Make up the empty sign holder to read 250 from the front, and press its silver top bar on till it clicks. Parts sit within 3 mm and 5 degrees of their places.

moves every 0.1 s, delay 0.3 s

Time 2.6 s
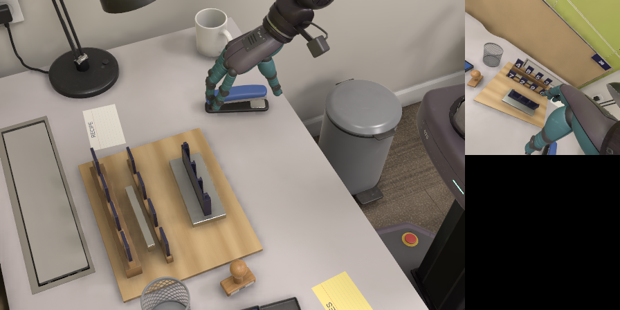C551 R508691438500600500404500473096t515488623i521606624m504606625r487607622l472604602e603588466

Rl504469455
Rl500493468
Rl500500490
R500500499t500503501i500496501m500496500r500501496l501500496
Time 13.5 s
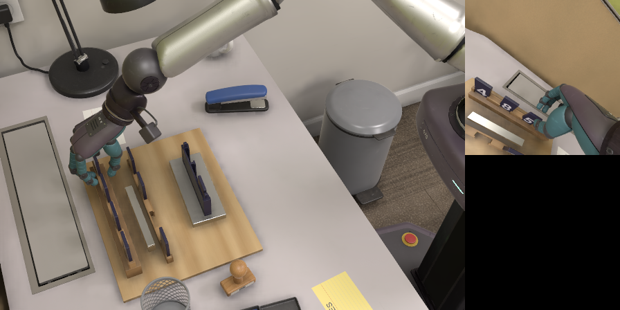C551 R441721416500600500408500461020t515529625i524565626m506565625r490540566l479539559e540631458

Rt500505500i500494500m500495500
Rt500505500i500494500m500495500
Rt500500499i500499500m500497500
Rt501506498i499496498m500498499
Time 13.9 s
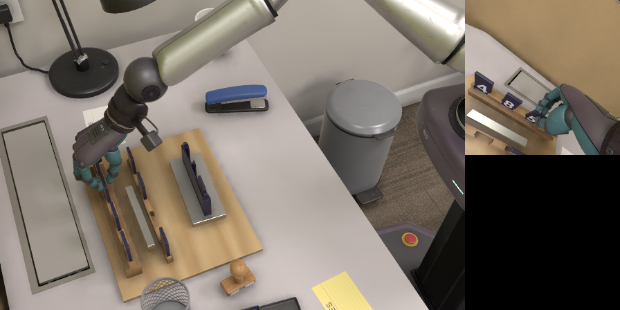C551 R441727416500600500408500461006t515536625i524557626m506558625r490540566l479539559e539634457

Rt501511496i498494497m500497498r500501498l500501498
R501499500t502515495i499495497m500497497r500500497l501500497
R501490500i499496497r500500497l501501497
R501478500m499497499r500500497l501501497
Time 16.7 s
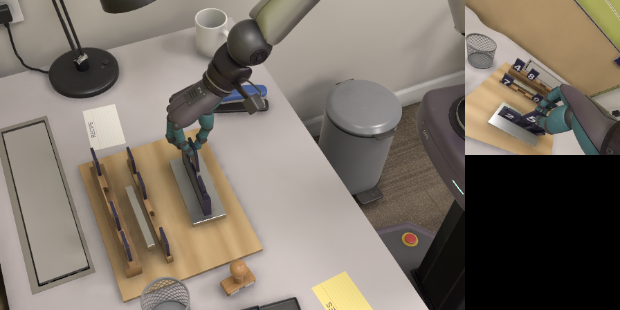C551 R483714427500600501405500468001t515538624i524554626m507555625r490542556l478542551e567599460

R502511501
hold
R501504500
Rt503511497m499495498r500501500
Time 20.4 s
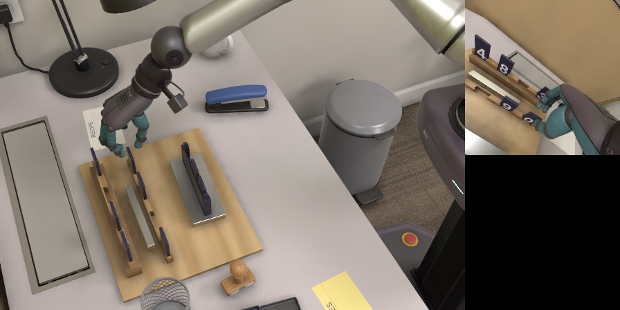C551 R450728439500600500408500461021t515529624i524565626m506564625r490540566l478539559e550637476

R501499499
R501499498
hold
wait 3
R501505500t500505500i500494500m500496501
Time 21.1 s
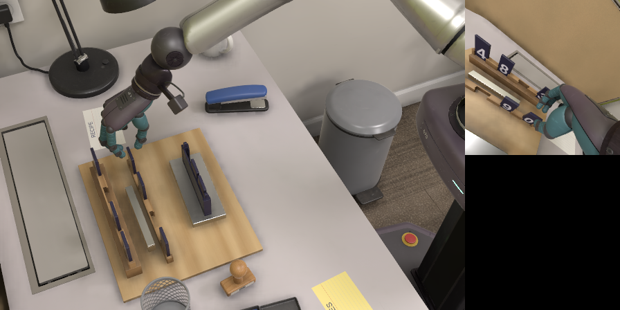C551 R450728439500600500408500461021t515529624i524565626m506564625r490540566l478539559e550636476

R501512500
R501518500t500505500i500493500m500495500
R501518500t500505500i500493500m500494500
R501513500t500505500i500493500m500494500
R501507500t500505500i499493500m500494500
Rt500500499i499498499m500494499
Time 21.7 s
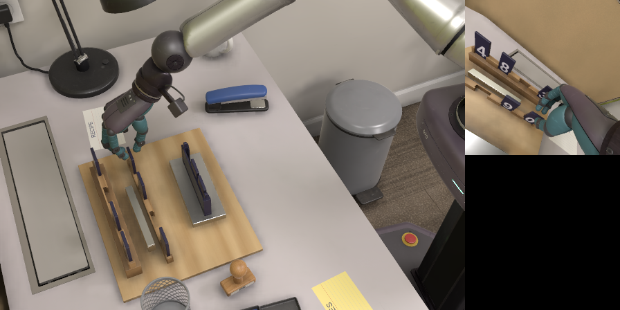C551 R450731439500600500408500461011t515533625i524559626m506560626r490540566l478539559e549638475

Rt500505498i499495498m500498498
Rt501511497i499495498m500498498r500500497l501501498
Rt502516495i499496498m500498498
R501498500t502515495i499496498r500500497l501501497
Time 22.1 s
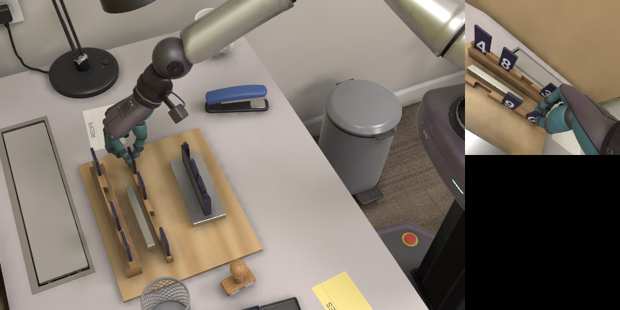C551 R450734439500600500408500461003t515535625i524553627m506554626r490540566l478539559e549640475

R501489500t501513496i499496498r500500497
R501476500i499495498r500500497l500500498
R501457500r500500497l500500498
R504442500e514470502
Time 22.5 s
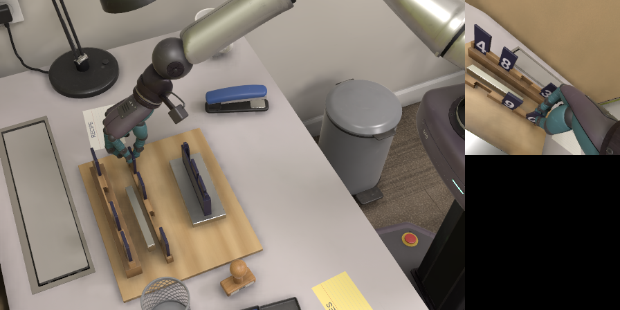C551 R450734439500600500408500461001t515536625i524552626m506553625r490540563l479540557e549640475

R513437499500501500500i499497498r500501497l500501498e522460502
R527440498500503500500e529452502
R545457496500506500500t504513496i499498499m499495498r500501498l500501498
R561474496500508500500
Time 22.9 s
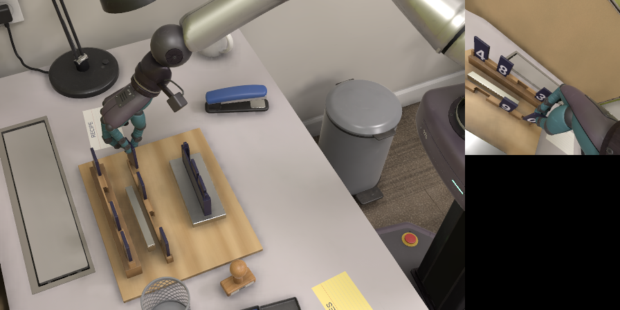C551 R450725439500600500408500461001t513536625i524550626m507555625r490540560l479540554e551634475

R569489496500509500500r500501498l500501498
R567497496500509500500
R551507497
R533514498500504499500r499502499
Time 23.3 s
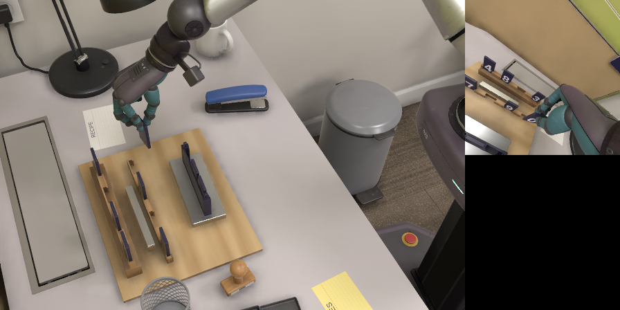C551 R461709439499600500406500465001t513536625i524550626m506555625r490541558l478541552e561617475

R517514499
hold
hold
hold
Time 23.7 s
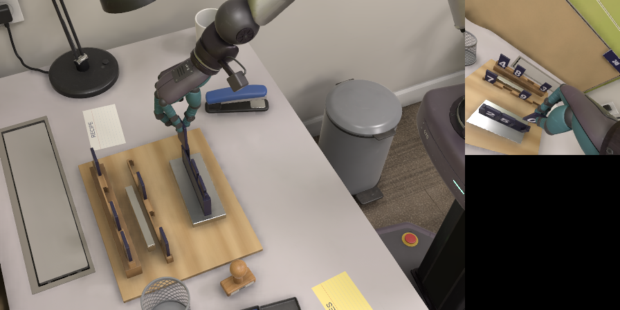C551 R478710438499600500404499473001t513536625i523550626m506554625r490542556l478542551e570603469

hold
R500504499500503500500
R500507498500505500500t505514496m500496498
R501511498501508500500
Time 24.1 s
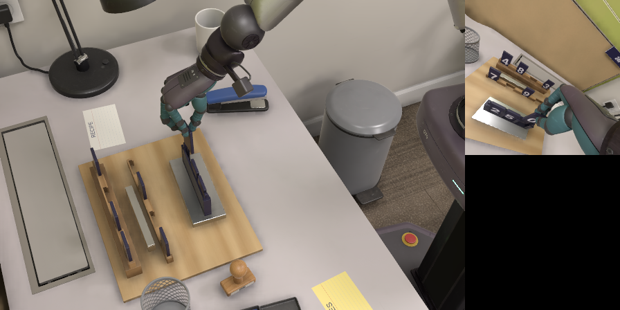C551 R480712438500600500404500473001t513536625i523550626m506554625r489543556l478542551e569603468

R501511498501509501500
R501510499501508501500
R501509499
R501509500501503501500
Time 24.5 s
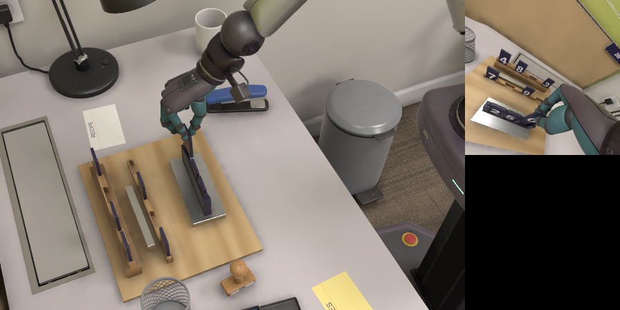C551 R480715437500600501402500478001t514536625i524551626m506555625r489543556l478542551e567601464

R501510501
hold
R501504500
hold
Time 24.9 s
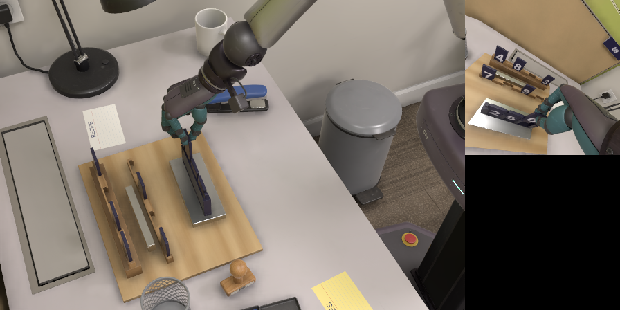C551 R480718437499600501401500484001t514536625i524551626m506555625r489543556l478542551e562598454

hold
hold
R501509500
R501518500
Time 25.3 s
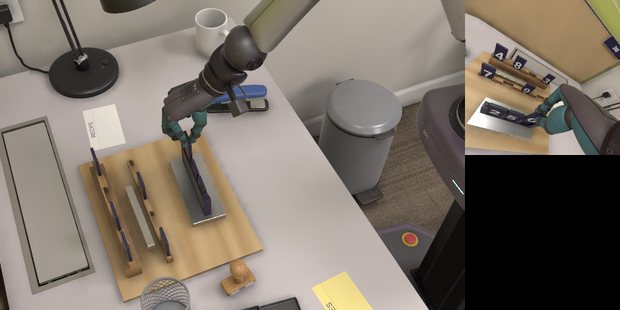C551 R480720437499600502401499485001t514536625i524551626m506555625r489543556l478542551e561598451

R501525500
R500525500t504510497i500498499m499497499
R501519500t501504499i500499500m500499500
R501511500t500499500i500501501m500501500
Rt500497500i500504501m500503500
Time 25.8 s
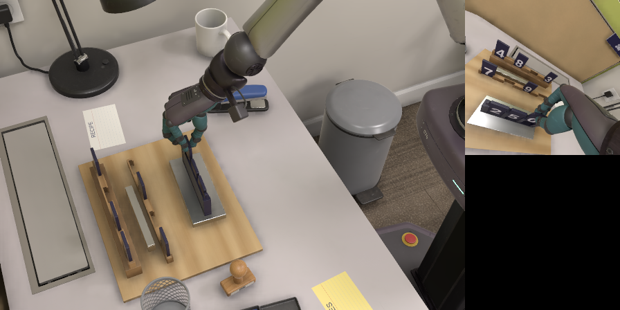C551 R480724437499600502401499485001t514536625i524551626m506555625r489543556l478542551e557600449

Rt500495500i500505501m500505500
Rt501491499i500514499m500509500r500498504l501498503
Rt501494500i499510499m500507500l501497504
Rt501498500i500510499m500504500r500498507l500499503
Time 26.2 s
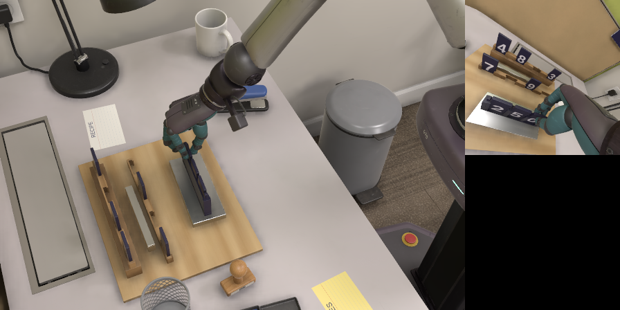C551 R480729437499600502401499485005t513534625i524552626m506556625r489543556l478542551e554603447

Rt501502500i500504500r500500504l500500502
Ri501502500r500500504l500500502
hold
R501500500r500500502l501500502
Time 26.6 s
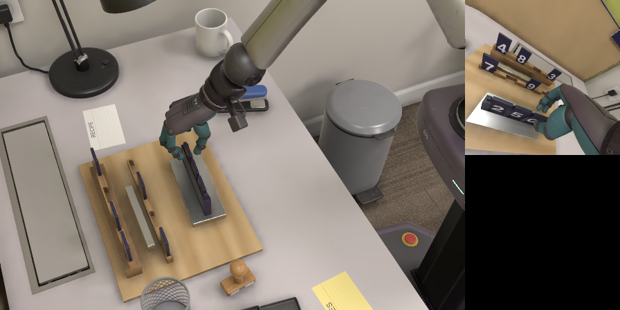C551 R480729437499600502401499485021t514527625i523563626m506565625r490541560l478540554e554603447

Rr500500502
Rl500500502
Rr500499501
Rl500500501
hold
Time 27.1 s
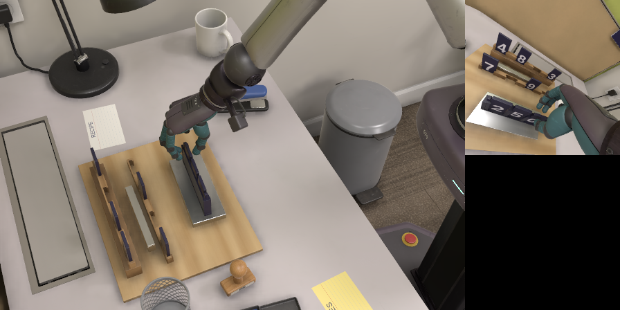C551 R480729437499600502401499485020t515529624i524565626m506565626r490541565l478540557e553603447

hold
R501487499l501499501
R500477496500499500500t500494500i500505500m500506500
R498473489500494500500t500484500i500515500m500515500
R497478482500488500500
R495486475500482500500
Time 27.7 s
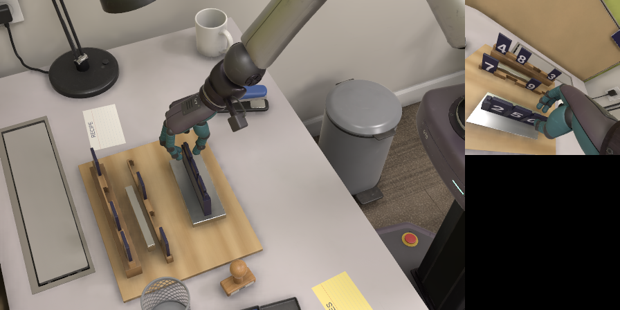C551 R480729437499600502401499485020t515529624i524565626m506565626r490540566l478540559e554603447

R493492471500478500500t500497500e510532559
R491495467500476500500
R490496465500475501500
R490497463500474501500
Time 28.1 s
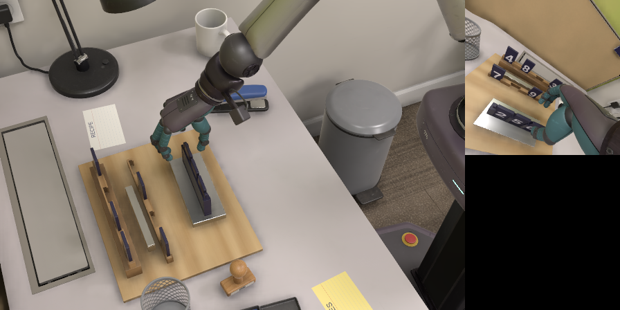C551 R479722431499600502404500472050t515514624i524579626m506579626r490540566l479539560e559602455

R491498462499474501500
R491498462499474501500
R491498462499474500500
R491499462500474500500
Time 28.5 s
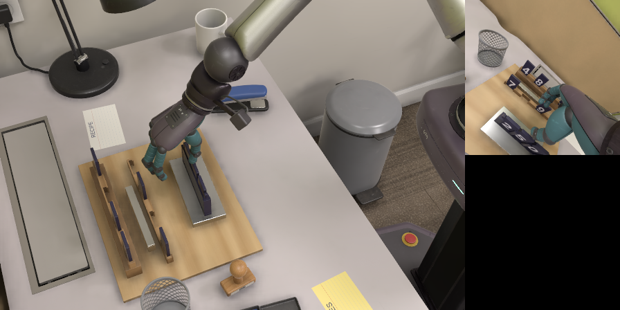C551 R475721420499600502415500447051t515514624i524580626m506580626r490540566l479539560e560615471

R492499462500474500500
R492500463500474501500
R493500465500474501500
R493504469500477500500
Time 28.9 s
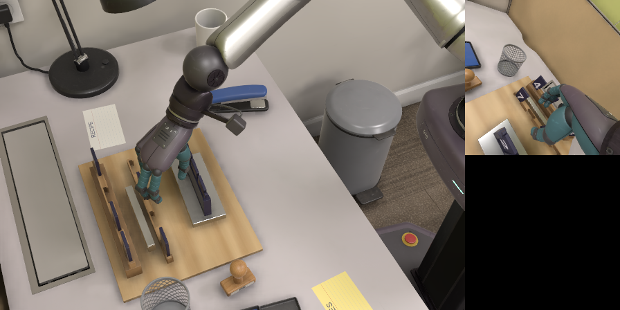C551 R472721409498600501433500426051t515514625i524580626m506580626r490540566l479539560e555631478

R495509474500482500500
R497517482500489500500e485529490
R499522489e491522494
R500518495
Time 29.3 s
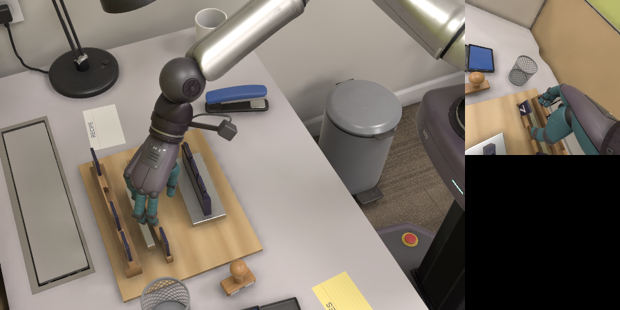C551 R470721398498600501455500411051t515514625i524580626m506580626r490540566l479539560e548643476

R500511498
hold
hold
hold
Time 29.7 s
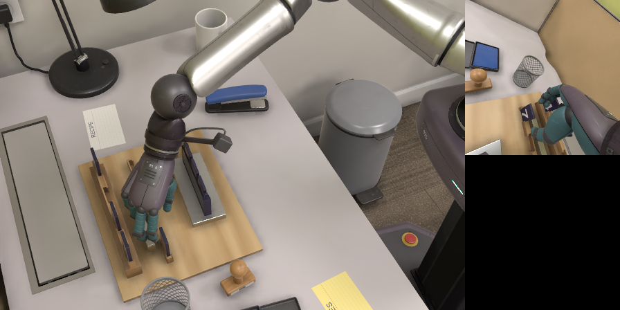C551 R469727394498600501461500408051t515514625i524580626m506580626r490540566l479539560e544650473

hold
R501510500
R501521500
R501532500
R501536500
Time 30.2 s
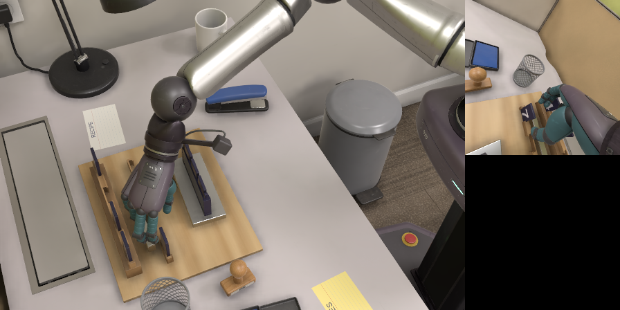C551 R469728394497600501461500408051t515514625i524580626m506580626r490540566l479539560e544651473

R500534501
R500530503
R497520508
R495511514e502516504
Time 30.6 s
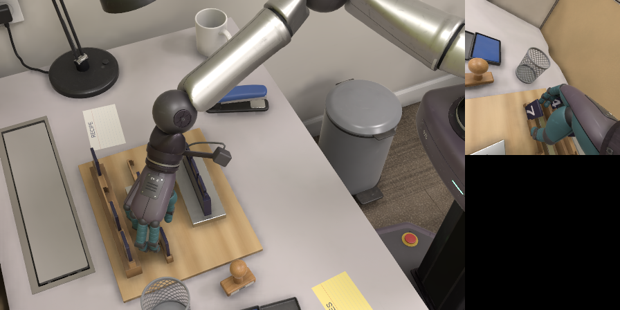C551 R469737394498600501461500408051t515514625i524580626m506580626r490540566l479539560e543655472

R491503523
R488500531
R485499538
R483499541
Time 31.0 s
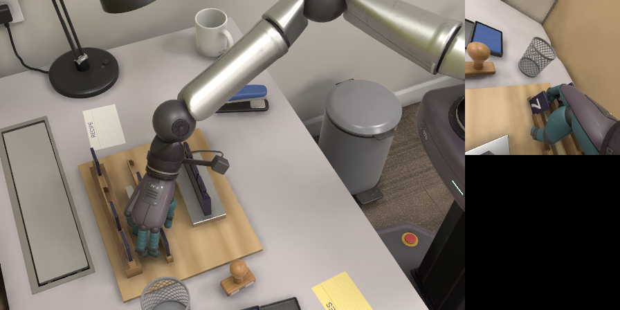C551 R468744397497600501461500408051t515514625i524580626m506580626r490540566l479539560e543660472

R483500543
R483500543
R483499544
R483499544
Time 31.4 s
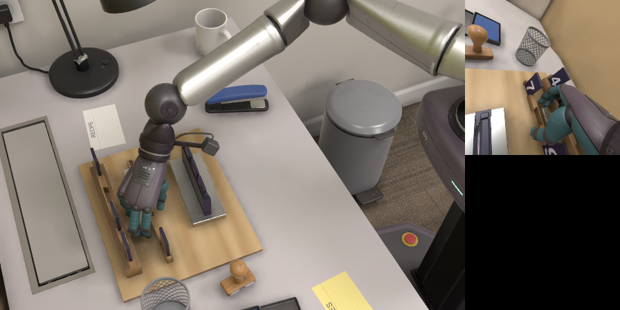C551 R463744408497600501461500408051t515514625i524580626m506580626r490540566l479539560e545664475

R483499544e500513498
R483499542
R485499538
R488500531
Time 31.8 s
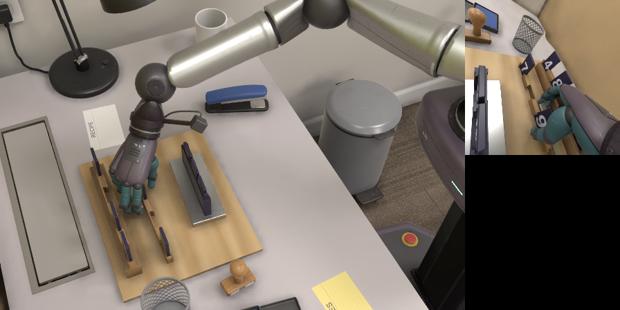C551 R457744422498600501461500408051t515514625i524580626m506580626r490540566l479539560e546667476

R492499520
R496499510
hold
hold
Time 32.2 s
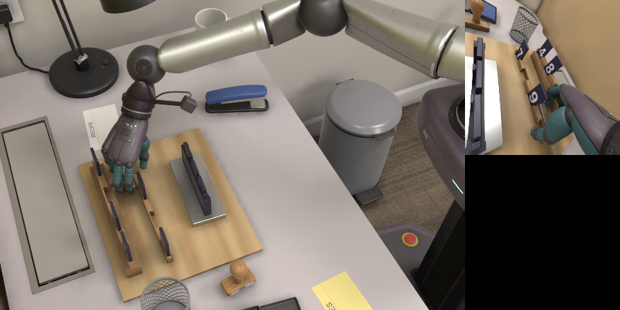C551 R452744433498600501461500408051t515514625i524580626m506580626r490540566l479539560e545670474

R501499500
hold
R501497500
R502488498
R502479498t500507500i500494500m500494500
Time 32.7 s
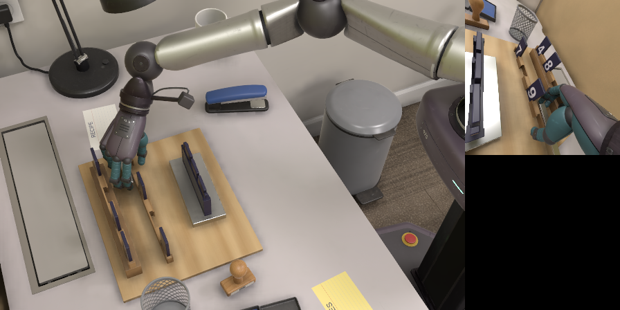C551 R451744435497600501461500408051t515514625i524580626m506580626r490540566l479539560e544671473

R500477502500505500500t500503500i500499500m500499500
R497481510500510500500t500507499i500497499m500497499r500500499l500500499
R493489517499516500500t500504500i500494500m500494500r501500500l501500500
R490493524499521500500t500504500i500495500m500495500r500500501l500500501
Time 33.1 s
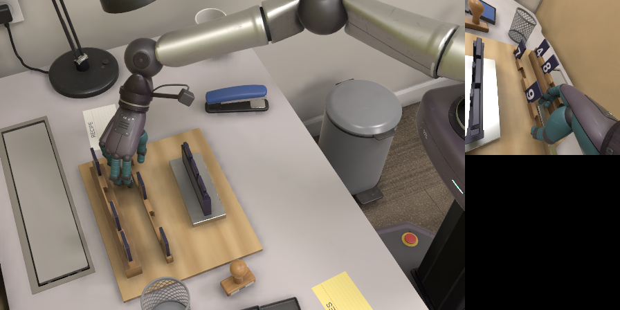C551 R451741435497600501461500408045t515517625i524577626m506577626r490540566l479539560e545669474

R489496527499523500500t500503500i500495500m500495500l500500501e507495509
R488496528500524500500t500504500i500496500m500496500e507494508
R488497528500524500500i500498500m500498500r500500499l500500499e504494506
R488496527500525500500i500498500m500498500e503492505
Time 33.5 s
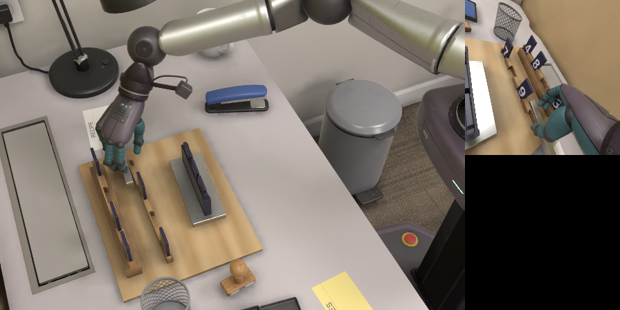C551 R449737440498600500446499416035t515522624i524572625m506572625r490540566l479539560e547665477

R490497519499525500500t500503499i499497499m500498499
R493496510499525500500t499500500i500499500m500499500l501500500
R496497502499524499500t500499500
R497497498500524499500
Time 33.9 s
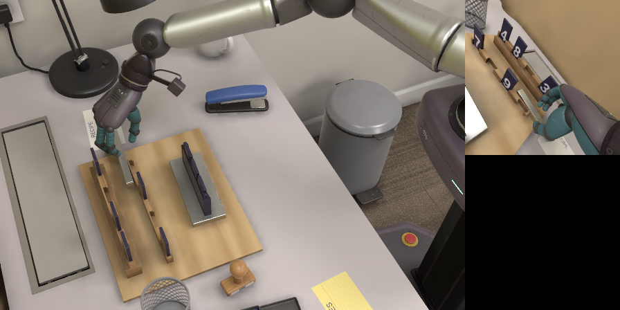C551 R445737448499600501428499430029t515525624i524569625m506569625r490540566l478539559e549663479

R498498497500521500500
R499500497500518500500
R500505497500512500500
R500509497
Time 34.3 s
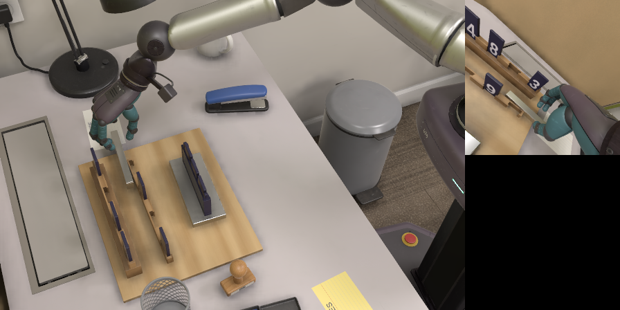C551 R443736450500600500411500454028t515525624i524568625m506568625r490540566l479539559e549657480

R500509498
hold
hold
hold
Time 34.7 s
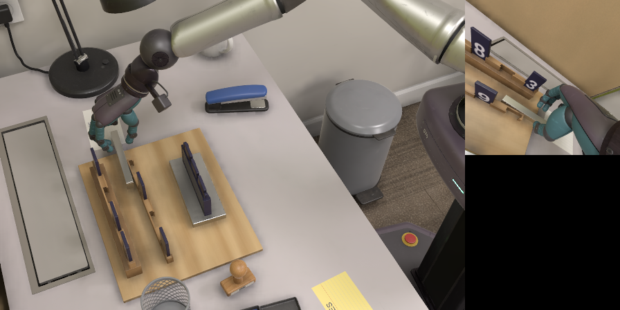C551 R442737449500600500406500466028t515525624i524568625m506568625r490540566l479539559e548651478

hold
R503502495
R505505491
R505509490
R504512494t500504500i500495500m500495500
R502514497
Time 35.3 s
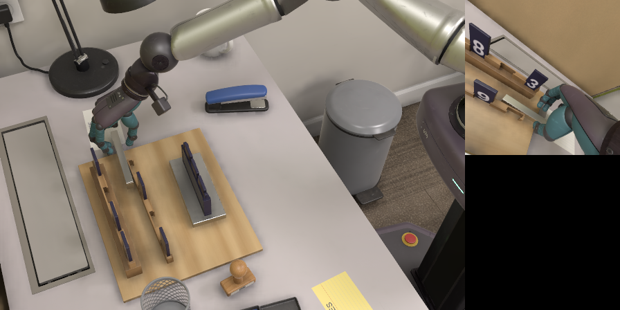C551 R442739449500600500406500466028t515525624i524568625m506568625r490540566l479539559e547652477

R501514499t500504500i500495500m500495500
R501510499t500504500i500495500m500495500
Rt500504500i500495500m500495500
Ri500494500m500495500
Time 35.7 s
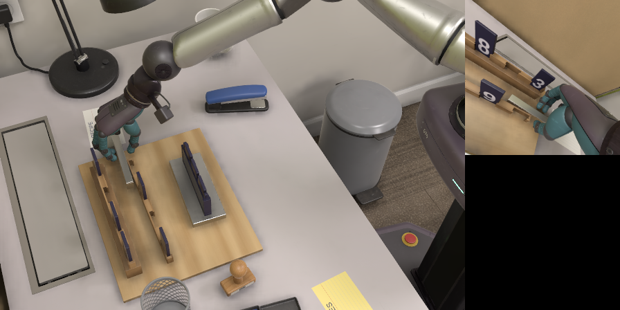C551 R443742447500600500406500466022t515528624i524565625m506564625r490540566l479539559e547653476

Rt500504500i500500499m500500499
Rt500504500i499500499m500501499
Rt500502499i499496499m500497499
Rt500506498i499492499m500493498r500501498l500500499
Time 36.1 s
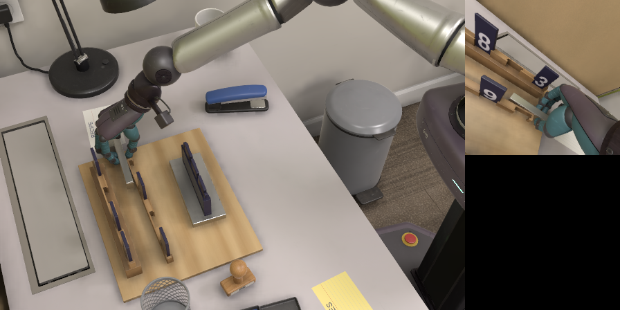C551 R443745447500600500406500466014t515532624i524560626m506560626r490540566l479539559e546654476

Rt501511496i499489497m499490497r500500497l500500497
Rt501512496i498490497r500500497
Rr500500497l501501497
Rt501512496r500500497
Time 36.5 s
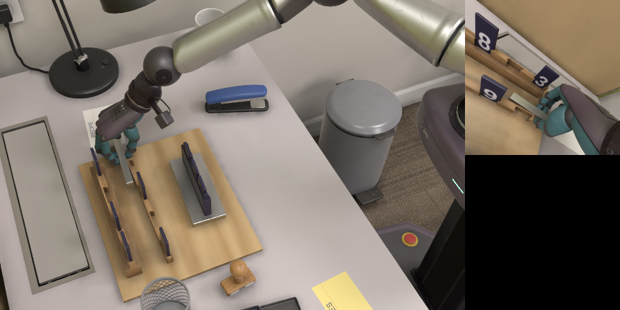C551 R443745447500600500406500466012t515533624i524560626m506561625r490540566l479539559e546654476

Rr500500497l501501498
Rr500500497l500500498
hold
Rr500501497l500500498
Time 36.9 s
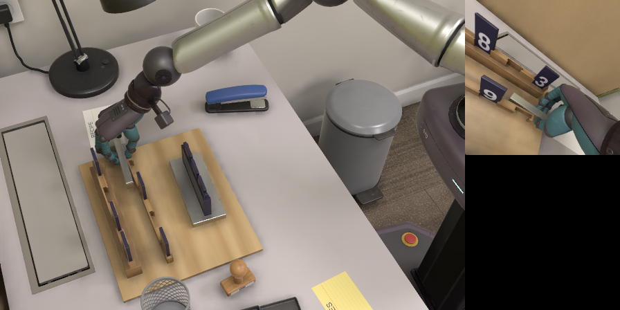C551 R443745447500600500406500466010t515534624i524559626m506559625r490540562l479540556e546655476

R502498500
R502489500
R504478501m500493497r499501499l500501499
R513466505e514476511
